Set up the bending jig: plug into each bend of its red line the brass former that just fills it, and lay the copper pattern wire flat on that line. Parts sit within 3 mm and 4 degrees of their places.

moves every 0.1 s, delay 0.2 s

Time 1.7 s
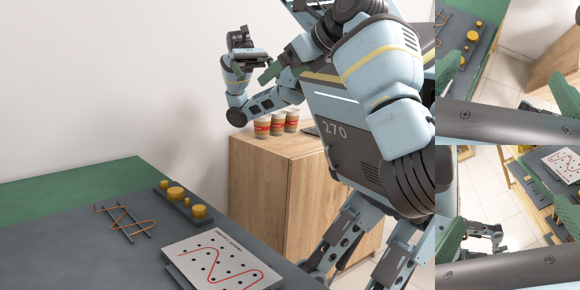C518 R535534515527548416405501470110e526578592 L534525443448561560572493569110e573549359

hold
B500500505
B500500518
B500500534
B500500549
B500500561
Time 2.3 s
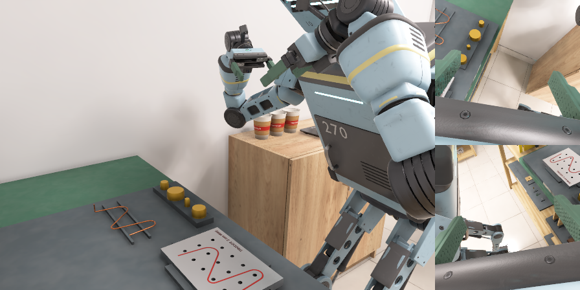C518 R534534511531548418406501465110e521578587 L536525439445561557569493573110e580549357

B500500567
B500500567
B500500562
B500500553
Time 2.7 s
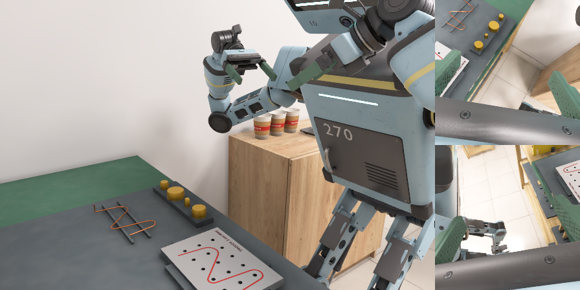C518 R531534495546548425415501448110e503578567 L547525424435561546554493584110e605549352

B500500539
B500500523
hold
hold
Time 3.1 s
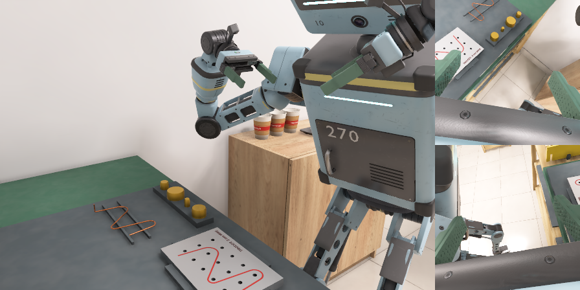C518 R531534484555548431422501438110e494578553 L556525416430561538543493590110e622549352

hold
hold
hold
R495505494503502500497
R488511488508506500490
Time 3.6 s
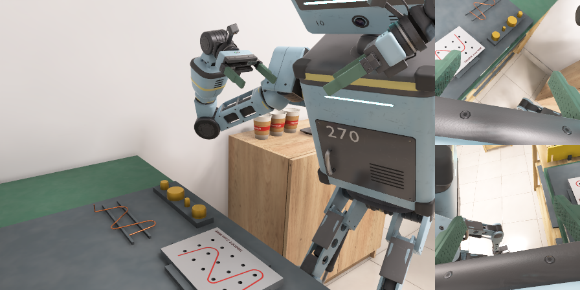C518 R531534484555548431421501438110e494578553 L555525416430561538543493590110e622549352

R480519480513510500500
R474526473516514500493
R470531468518517500500
R468533467519519500492e489472502
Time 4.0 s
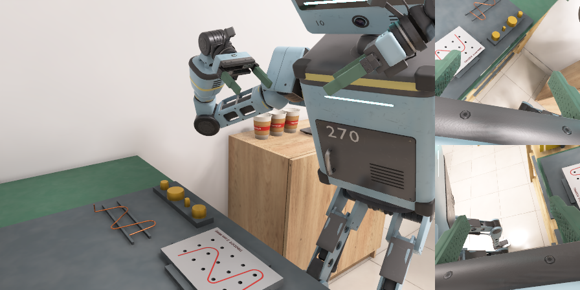C518 R524540478548557433416509447094e493572557 L555525416430561538543493590110e622549352

R467535467519521501500e486480488
R468536468518522502493e486489478
R469538469517522502500e487498472
R470539470515523503492e489505467
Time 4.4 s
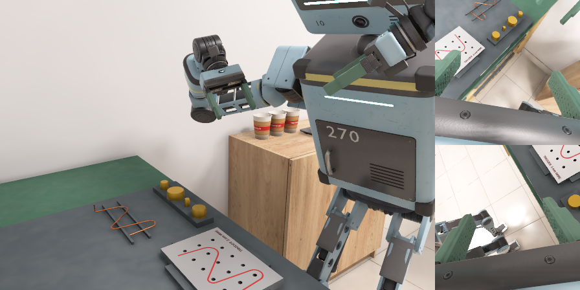C518 R511555464530575441405520477079e488563554 L555525416430561537543493590110e622548352

R471541471514524504500
R472542473513525504492
R474545476512525504500
R477547480512525505494
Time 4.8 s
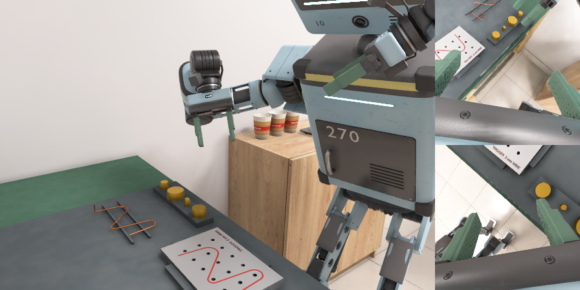C518 R498572452509588453402517514063e484567540 L555525416430561537543493590110e622549352

R482545486510523506500
R488541490508521506500
R493532495505516505500
R497521498503510504500
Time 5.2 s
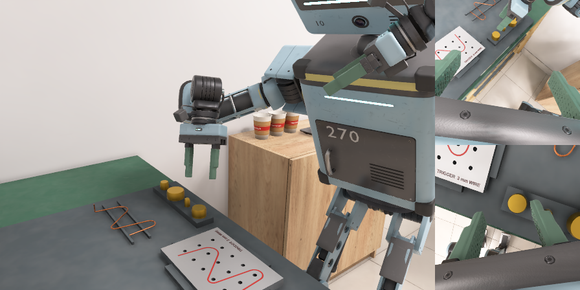C518 R489593444486594469414504551056e485573530 L555525416430561537543493590110e622549352

R499510500
R500503500500501501497
R500500500500500500497
hold
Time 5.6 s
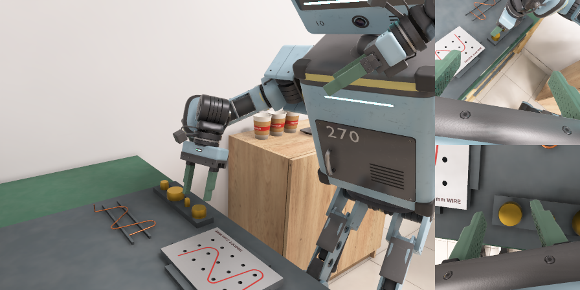C518 R488599444480594473419500559055e486576529 L555525416430561538543493590110e622549352

hold
hold
R501510501
R502521502
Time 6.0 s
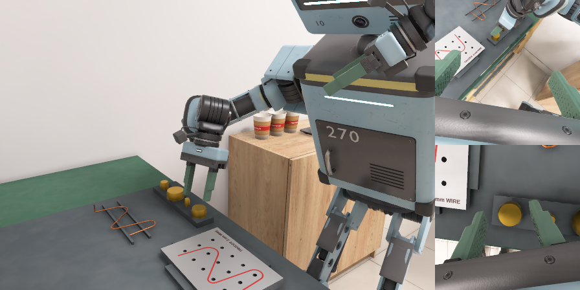C518 R488599444481594473419500559053e486576529 L555525416430561538543493590110e622549352

R501527502
R500525501
R500516500
R500507500
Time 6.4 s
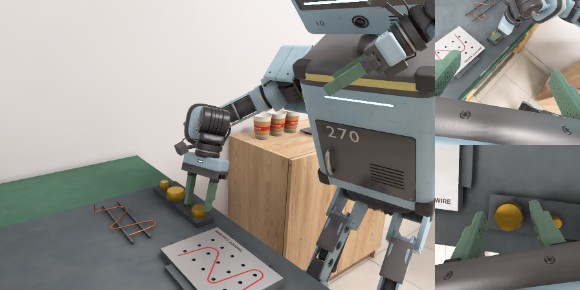C518 R488609445481594473419500559053e488579532 L555525416430561538543493590110e622549352

hold
R500500500500501500500
R500500500500501500460
R500500500500500500460
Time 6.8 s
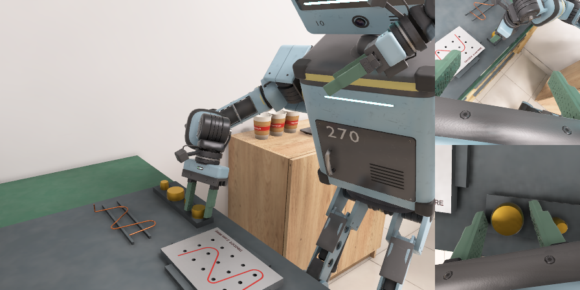C518 R488611445480594474419500559053e489580532 L555525416430561538543493590110e622549352

R500500500500500500460
R500500500500500500462
R500498500
R500488500
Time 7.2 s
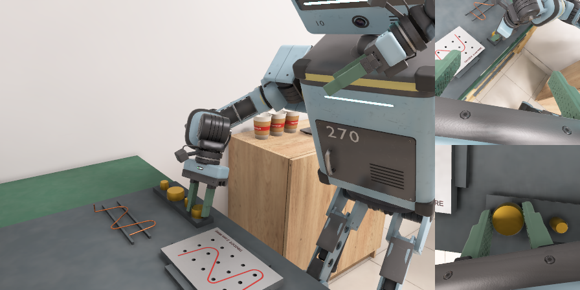C518 R488611445480594474420500560037e489580532 L555525416430561538543493590110e622549352

R500477499
R502471495
R503470489
R505478475e494491468
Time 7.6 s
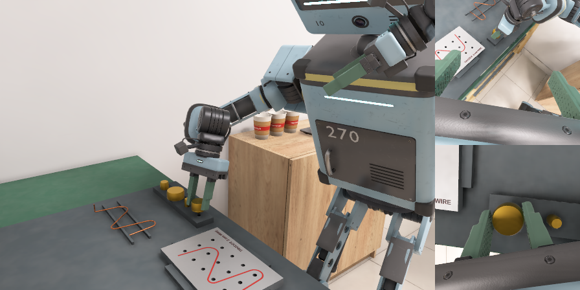C518 R489603444480594473420500559037e487578529 L555525416430561538543493590110e622549352

R508489461e495491459
R509497453e500495453
R510499451
R511499451
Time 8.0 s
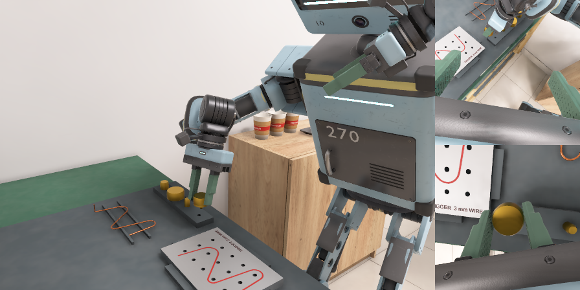C518 R491597429480595474420500560037e485574513 L555525416430561538543493590110e622549352

R510500452
R508504458
R507509468
R504514482
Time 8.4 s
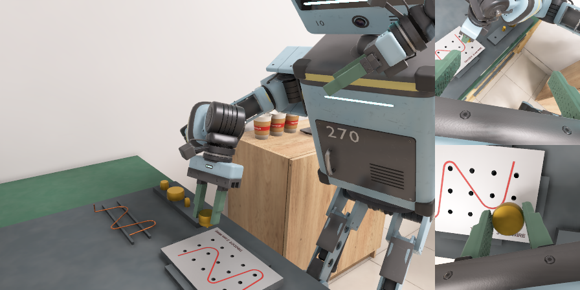C518 R495598409480595474420500560037e490573493 L555525416430561538543493590110e622549352

R501516493
R500512499
hold
hold
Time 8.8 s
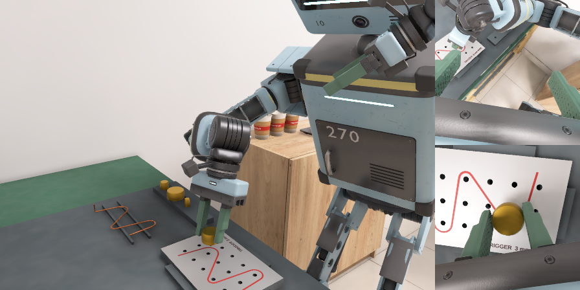C518 R496604404480594473420500560037e492575490 L555525416430561538543493590110e622549352

hold
R497505500
R495511499
R496513499
R499510500
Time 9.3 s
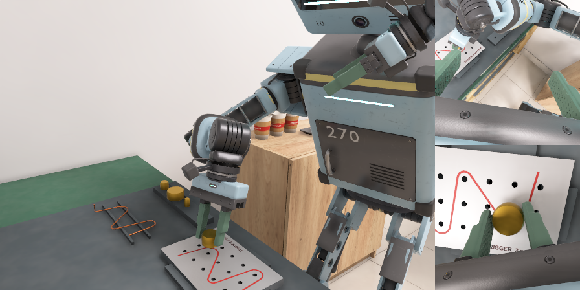C518 R495606404480594474420500560037e492576491 L555525416430561538543493590110e622549352

hold
R500501500
R500500500
hold
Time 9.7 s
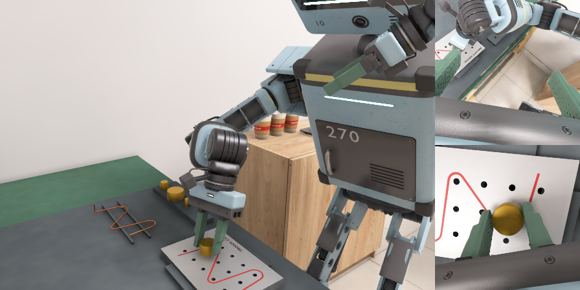C518 R495609404480594473420500560037e493577491 L555525416430561538543493590110e622549352

hold
R500503500
R500507500500500500512
R500506500
hold
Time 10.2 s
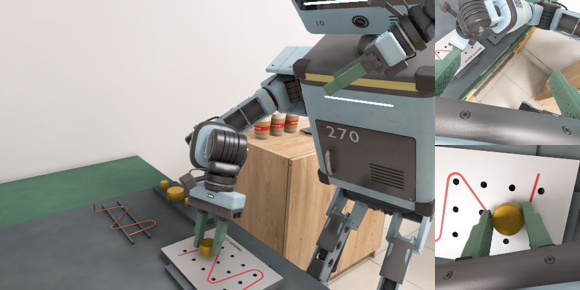C518 R495610404480594473420500560037e493578492 L555525416430561538543493590110e622549352

hold
R500499500
R500489500
R500477501
R499466503
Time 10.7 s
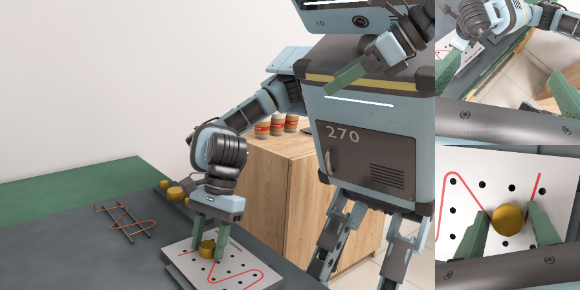C518 R495611404480594474420500560049e493578491 L555525416430561538543493590110e622549352

R497463508
R491473521
R484487535500502500497
R480496544e485496543
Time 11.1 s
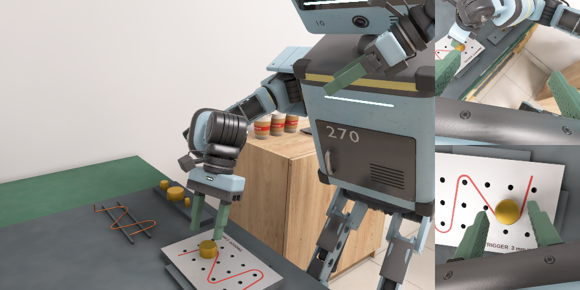C518 R493596408480594473420500560049e489572493 L556525416430561538543493590110e622549352

R480498546500502500500
R480500547500503500500
R480501547
R479501547500502500500
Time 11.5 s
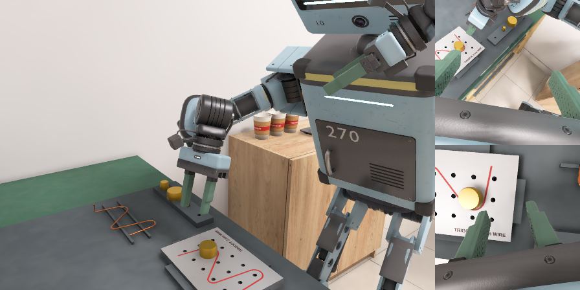C518 R486595425479594474422500562046e484571513 L555525416430561538543493590110e622549352

R479500548500502500500
R479500547500502500500
R479500547500502500497
R479500547501503500500
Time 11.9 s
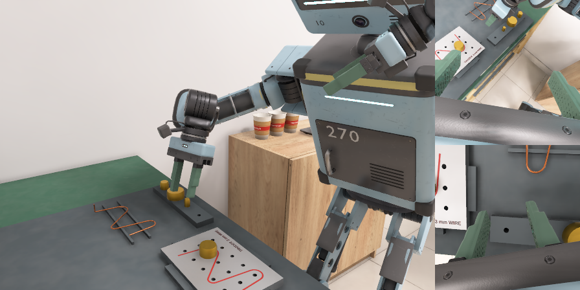C518 R477595446478594474424500564046e484568535 L555525416430561538543493590110e622549352

R480500547501503500500
R480500547500502500500
R479501547500502500500
R481504543500502500500
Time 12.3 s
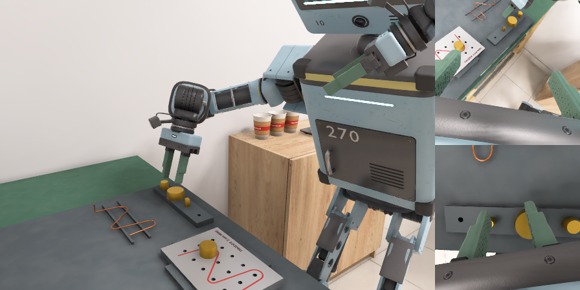C518 R469595466477594475426500567043e488558557 L555525416430561538543493590110e622549352

R484508536500502500500
R490513522
R495515510
R498511503
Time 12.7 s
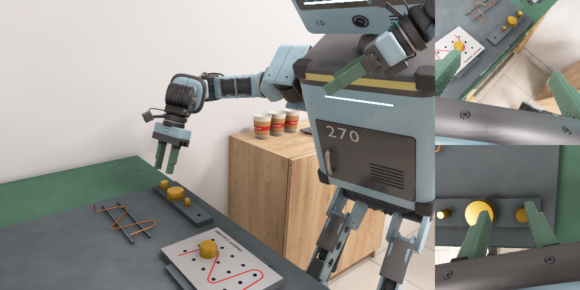C518 R461597483476594476428500569043e494547571 L555525416430561538543493590110e622549352

R500504501
hold
hold
R501509501
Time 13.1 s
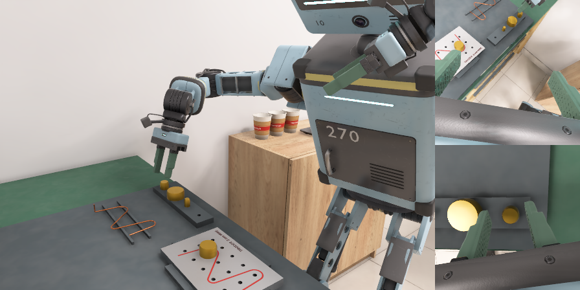C518 R461601484477594476428500569043e495546571 L555525416430561538543493590110e622549352

R501519502
R501523502
R500521501
R501514500
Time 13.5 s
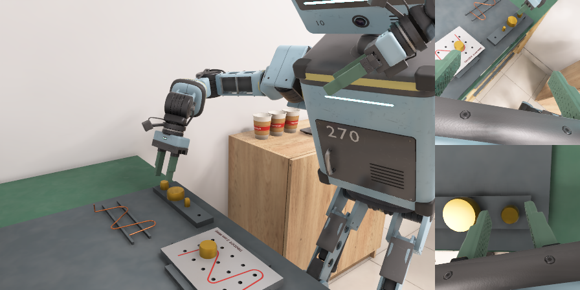C518 R461606485477594476428500569043e495547572 L555525416430561538543493590110e622549352

R500506500
R500502500
hold
hold
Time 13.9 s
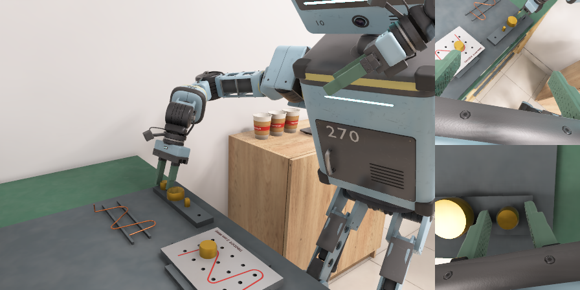C518 R461611485477594476428500569043e495548571 L555525416430561538543493590110e622549352

R500500500500500500460
R500500500500500500460
R500500500500500500464
hold
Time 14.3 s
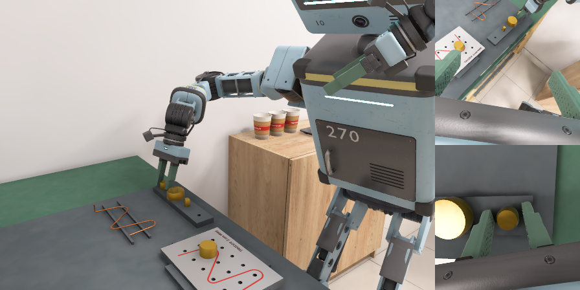C518 R461611485477594476428500569025e495548571 L555525416430561538543493590110e622549352

R500498500
R500487500
R501475499
R504470494
R508471487
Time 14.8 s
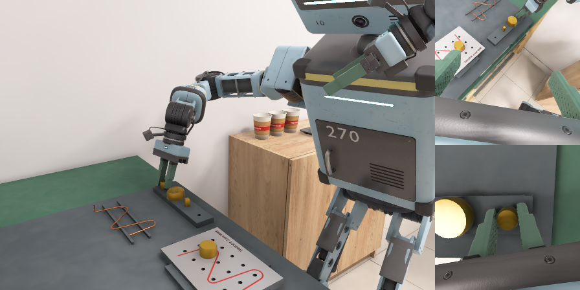C518 R461608485477594476428500569025e495547572 L555525416430561538543493590110e622549352

R515481473e488519479
R523492461
R526499454
R527500453
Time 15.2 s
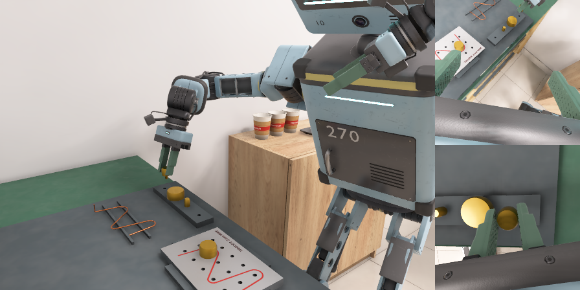C518 R466598477477594476428500569025e490554563 L555525416430561537543493590110e622549352

R527500453
R528500453
R527500453
R527499453
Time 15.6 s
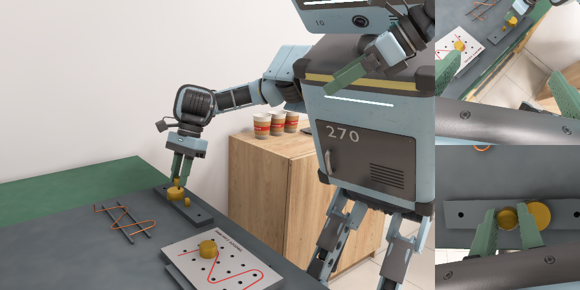C518 R477598457477594476428500569025e485568541 L555525416430561537543493590110e622549352

R527499454
R528500454e500501447
R528500454e500492449
R527499453e501486451
